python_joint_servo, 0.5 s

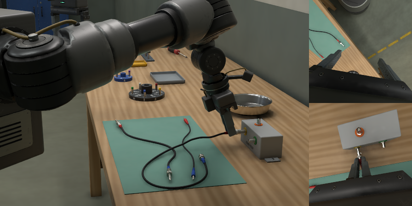R joints 102 15 -121 68 -69 2 4, 687 -260 45, 25 -21 -95, -65 -76 0, 8. L joints 131 18 -125 83 -75 41 148, 572 221 257, 0 0 -100, 0 100 0, 110. Torso joints 636. Camera -447 -901 510, 75 60 -29, 62 -78 0
right.servo_j([1.786, 0.270, -2.113, 1.187, -1.211, 0.038, 0.063])
right.gripper.move(0.008)
left.servo_j([2.292, 0.314, -2.184, 1.456, -1.315, 0.713, 2.589])
left.gripper.move(0.110)
torso.move(0.636)

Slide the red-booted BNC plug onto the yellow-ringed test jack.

right.servo_j([1.779, 0.265, -2.123, 1.140, -1.199, 0.053, 0.026])
right.gripper.move(0.000)
left.servo_j([2.289, 0.310, -2.186, 1.448, -1.315, 0.715, 2.586])
